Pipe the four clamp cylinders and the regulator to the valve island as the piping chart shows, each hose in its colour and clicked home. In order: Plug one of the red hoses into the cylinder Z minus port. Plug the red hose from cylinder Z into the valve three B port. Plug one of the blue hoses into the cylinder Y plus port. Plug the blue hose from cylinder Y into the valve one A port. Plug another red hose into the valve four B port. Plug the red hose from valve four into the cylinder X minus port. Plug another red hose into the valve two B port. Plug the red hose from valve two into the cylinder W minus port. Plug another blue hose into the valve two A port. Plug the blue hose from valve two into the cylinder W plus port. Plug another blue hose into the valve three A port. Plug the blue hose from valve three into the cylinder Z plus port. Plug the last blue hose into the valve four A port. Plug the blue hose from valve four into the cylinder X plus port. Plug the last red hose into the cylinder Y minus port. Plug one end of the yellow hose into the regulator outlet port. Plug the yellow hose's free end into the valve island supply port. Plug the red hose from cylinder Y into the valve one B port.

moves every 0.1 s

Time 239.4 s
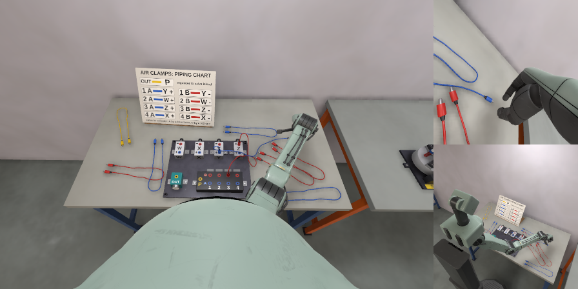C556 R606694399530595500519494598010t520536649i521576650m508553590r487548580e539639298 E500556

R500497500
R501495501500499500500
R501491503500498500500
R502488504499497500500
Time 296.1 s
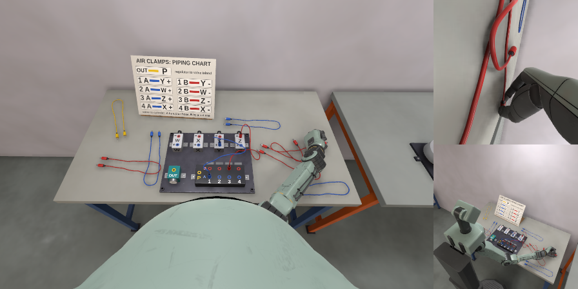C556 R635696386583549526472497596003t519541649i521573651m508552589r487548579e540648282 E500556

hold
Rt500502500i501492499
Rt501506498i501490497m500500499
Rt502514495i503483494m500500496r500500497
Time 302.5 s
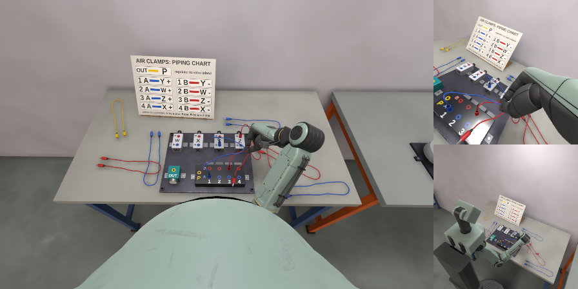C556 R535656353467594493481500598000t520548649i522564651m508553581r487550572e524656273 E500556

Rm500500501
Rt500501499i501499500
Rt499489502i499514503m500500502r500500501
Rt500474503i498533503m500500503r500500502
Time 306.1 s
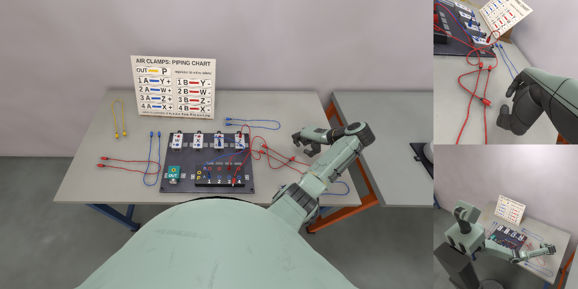C556 R600684369500600500443500582011t522535628i523578630m508553589r487548580e557633291 E500556

Rt500499500
hold
hold
hold
R498502499500503500500
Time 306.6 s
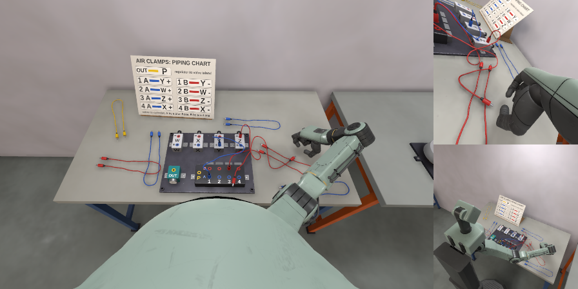C556 R600684369500600500444500583012t522534628i523578630m508553589r487548580e557634291 E500556

R496505498500506500500
R493510496500509500500
R491514494500513500500
R490518493500515500500
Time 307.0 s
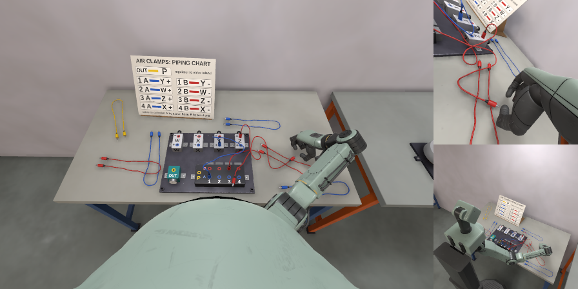C556 R597689367500600500458500591012t522534628i523578630m508553589r487548580e551640286 E500556

R490519493500515500500
R491519495500513500500
R494517497500509500500
R497514498500505500500
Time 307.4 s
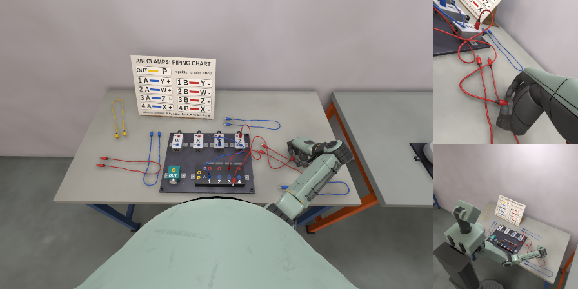C556 R594697365500600500475500597012t522534628i523578630m508553589r487548580e543647280 E500556

R499510499
R500506500
R500504500
hold
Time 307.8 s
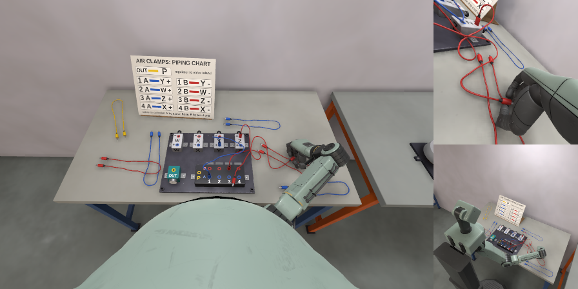C556 R594700365500600500475500597012t522534628i523578630m508553589r487548580e542648279 E500556

hold
hold
R500501500
R500502500
hold
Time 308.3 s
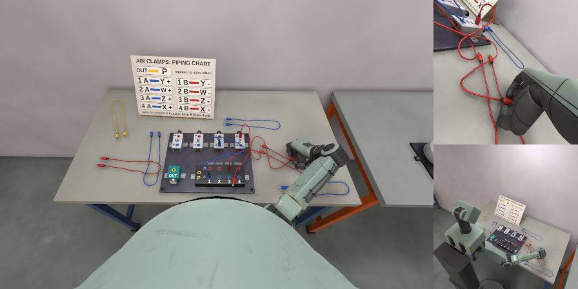C556 R594700365500600500475500597012t522534628i524578630m508553589r487548580e543648279 E500556

R500501499
hold
hold
R500501500
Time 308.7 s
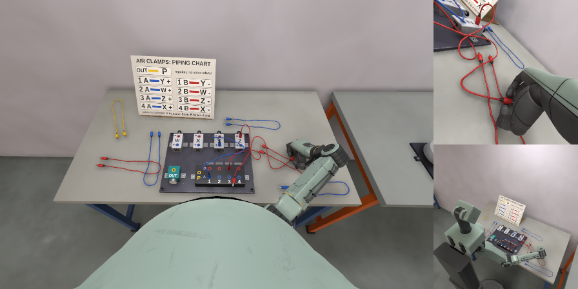C556 R594700365500600500475500597012t522534628i524578630m508553589r487548580e543648279 E500556

Rt500502501i500499501
Rt500505501i500496501
Rt500504500
Rt500503499i500495500
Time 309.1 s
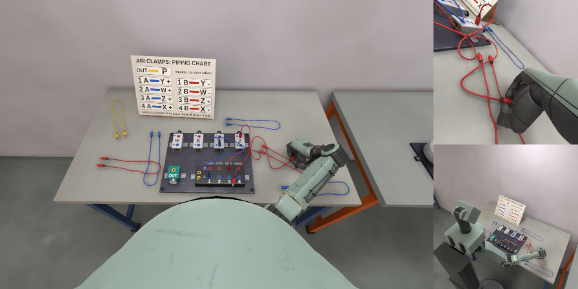C556 R594700365500600500475500597006t522538629i524575630m508553589r487548580e543648279 E500556

Ri501495500
Rt500501500i501495500
Rt500502500
Rt500499500i500499500r500500499
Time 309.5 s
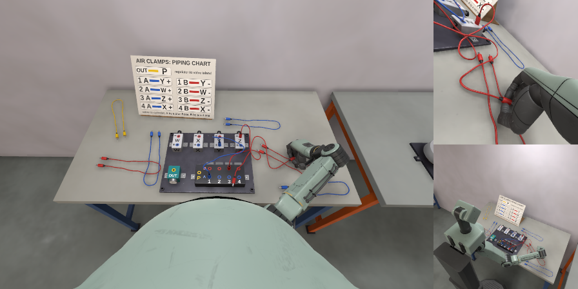C556 R594700365500600500475500597003t522539629i525570630m508553589r487548580e543648279 E500556

Rt500503497i500497498m500500497r500500497
Rt501507496i501493496m500500496r500500496
Rt501508496
Rt501509497i501492497m500500496r500500496
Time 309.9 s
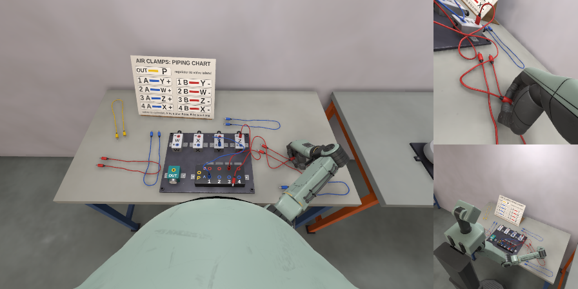C556 R594700365500600500475500597000t522541627i525568629m508553585r487548576e542648279 E500556

R500499500m500500496
R500495500m500500496r500500497
R500491500t501508497i502491496m500500496r500501497
R500486500t501509497m500500496r500501497
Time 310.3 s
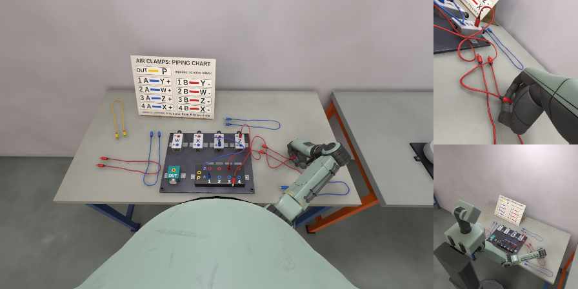C556 R594698365500600500475500597000t522541627i525568630m508553581r487549573e542648279 E500556

R500482500
R500484500m500500497r500501497
R500490500
Rm500501498r500501497
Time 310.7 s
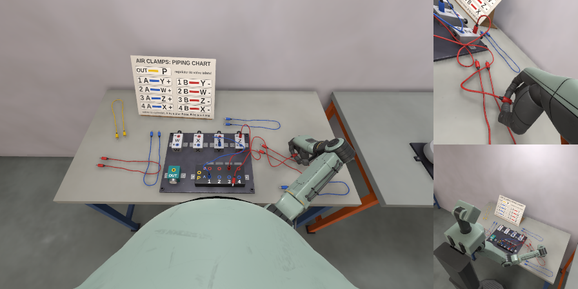C556 R594692365500600500475500597000t522541628i525568630m508553577r487550569e543647280 E500556

R500499501
Rr500502499
hold
hold
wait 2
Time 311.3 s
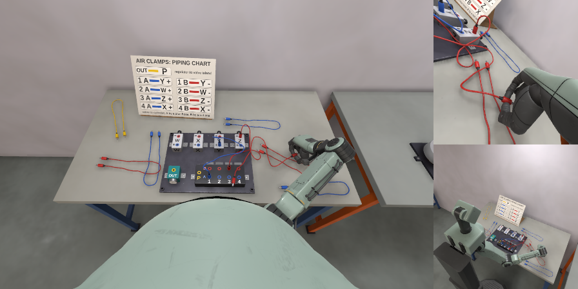C556 R594692365500600500475500597001t522541628i525568630m508554576r487552568e543647280 E500556

R500495500
R500489500
R498481499501502499500
R495473497502504498500
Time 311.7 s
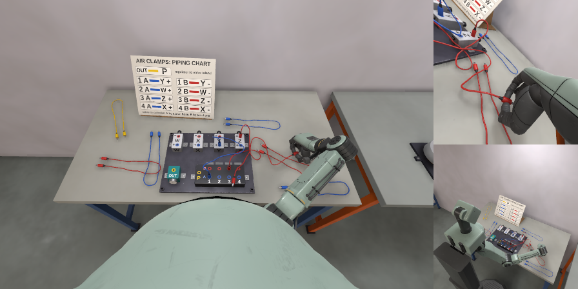C556 R593687365501600501477500597001t522541628i525568630m508554576r487552568e543647280 E500556

R491464495503506496500
R487458494503509495500
R485456493504512494500
R483457492504513493500
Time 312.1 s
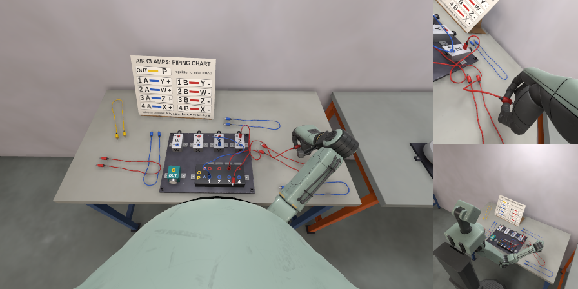C556 R590671363508600505487496599001t522541628i525568630m508554576r487552568e536651276 E500556

R482457492504514492500
R480454493504516491500
R478450493504518490500
R478449494503519489500
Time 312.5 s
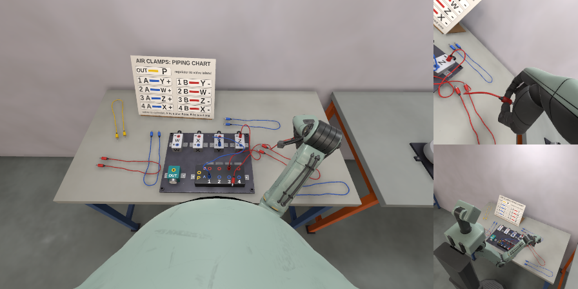C556 R581648359525596509513487598001t522541628i525568630m508554576r487552568e528654275 E500556

R479451496502519489500
R481453498501518489500
R482455499500517489500
R483457500499517490500
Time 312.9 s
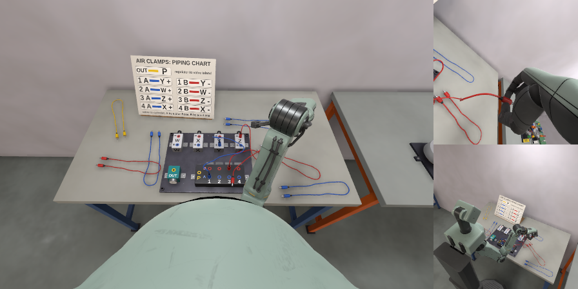C556 R573626357542591503537480591001t522541628i525568630m508554576r487552568e522652285 E500556

R484459500499517490500
R483459499499516490500
R482459498498516490500
R482459497497517490500
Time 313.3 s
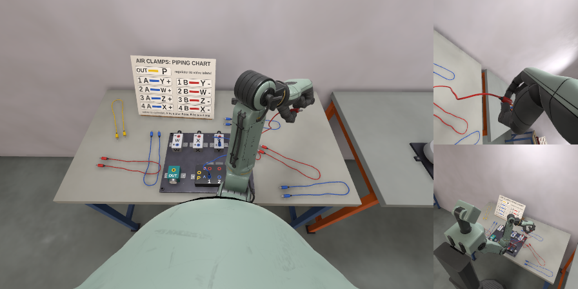C556 R566608355554583490555473579001t522541628i525568630m508554576r487552568e515644301 E500556

R482459497497517491500
R482458496496517491500
R481456495496518490500
R479452494495519489500
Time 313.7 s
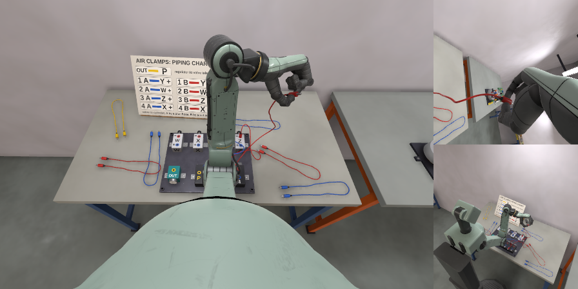C556 R559589352560575472570467563001t522541628i525568630m508554576r487552568e504633315 E500556

R480450492495518491500
R483453491495515493500
R488459490496510495500
R493464491498506497500
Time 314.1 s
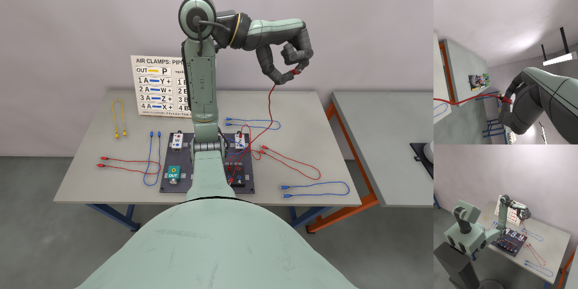C556 R551568347560566455579462549001t522541628i525568630m508554576r487552568e496620327 E500556

R496467493
R498469496
R499470498
R500469499499500499500
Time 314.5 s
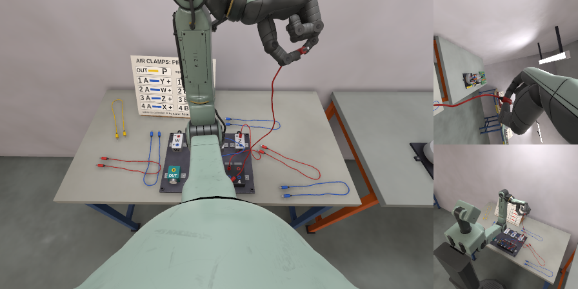C556 R550554345559566453579462547001t522541628i525568630m508554576r487552568e494608334 E500556

R500467500
R500464500
R500462500t503509496i501491496
R500460500
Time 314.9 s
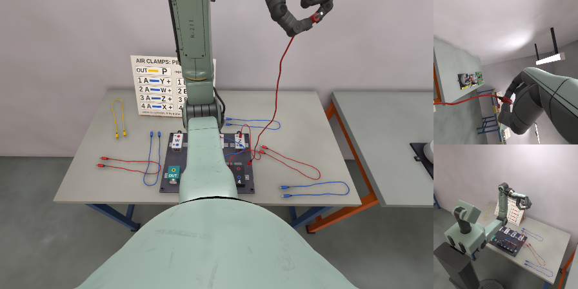C556 R550538345560565453579462548001t522541628i525568630m508554576r487552568e493594340 E500556

R501459500500500500500
R501460499
R500463499
R500469500
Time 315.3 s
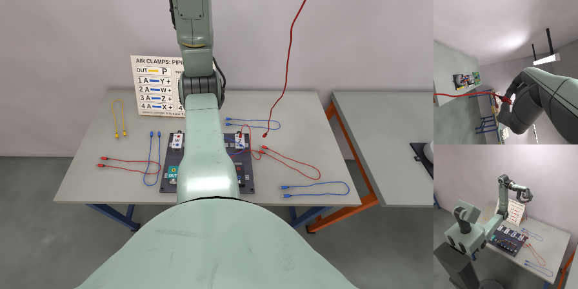C556 R550521345559565453579462547001t524541628i525568630m508554576r487552568e493577345 E500556

R500477500
R500485500
R500491500
hold
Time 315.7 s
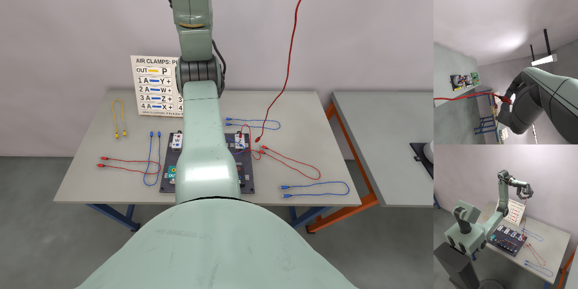C556 R550513345559565453579462547001t524541628i525568630m508554576r487552568e493569346 E500556

hold
hold
hold
hold
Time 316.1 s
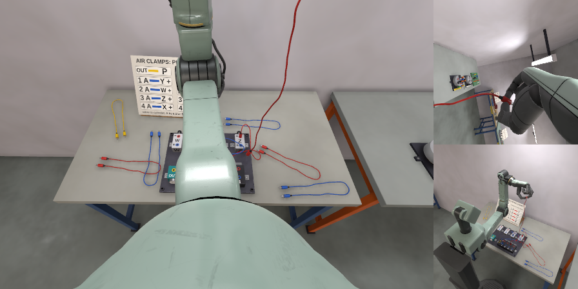C556 R550513345560565453579462548001t524541628i525568630m508554576r487552568e493569346 E500556

hold
hold
hold
Rt500509496
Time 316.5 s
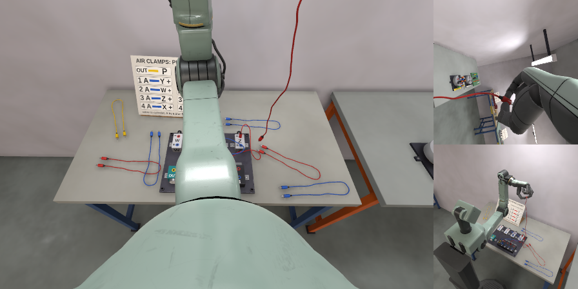C556 R550513345560565453579462548001t524541628i525568630m508554576r487552568e493569346 E500556

hold
hold
hold
hold
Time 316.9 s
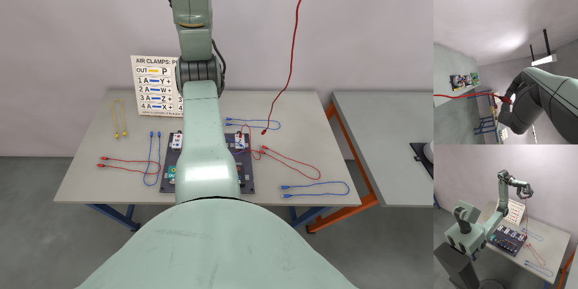C556 R550513345560565453579462548001t523541628i525568630m508554576r487552568e493569346 E500556

hold
hold
hold
hold
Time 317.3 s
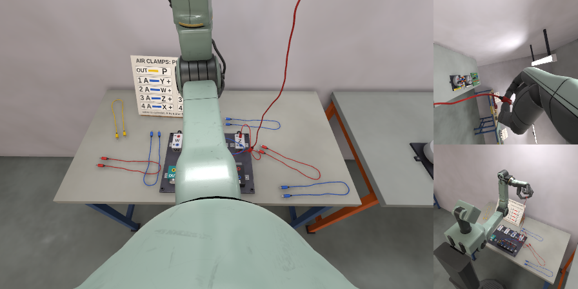C556 R550513345560565453579462548001t523541628i525568630m508554576r487552568e493569346 E500556

hold
hold
hold
hold
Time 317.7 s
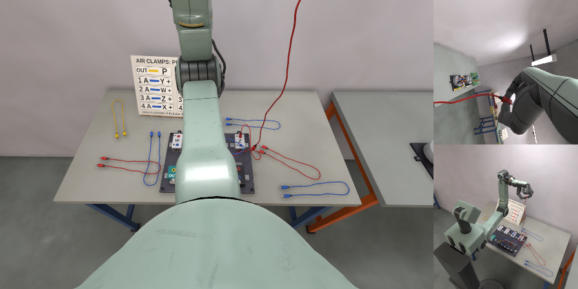C556 R550513345560565453579462548001t523541628i525568630m508554576r487552568e493569346 E500556

hold
hold
hold
hold
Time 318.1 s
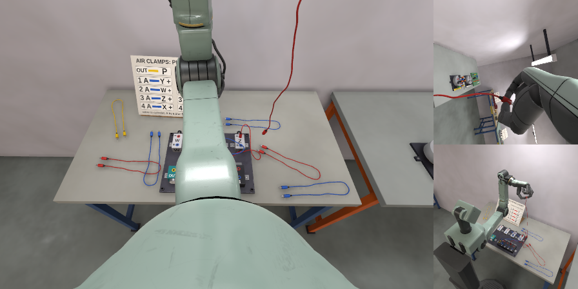C556 R550513345560565453579462548001t523541628i525568630m508554576r487552568e493569346 E500556

hold
hold
hold
hold
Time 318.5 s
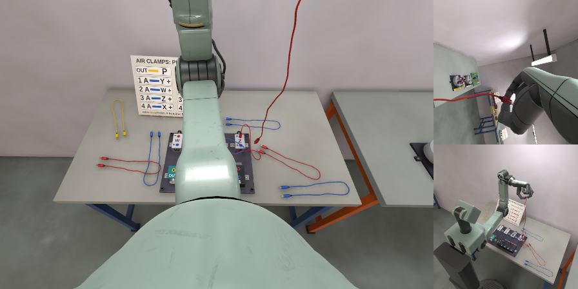C556 R550513345560565453579462548001t523541628i525568630m508554576r487552568e493569346 E500556

hold
hold
hold
hold
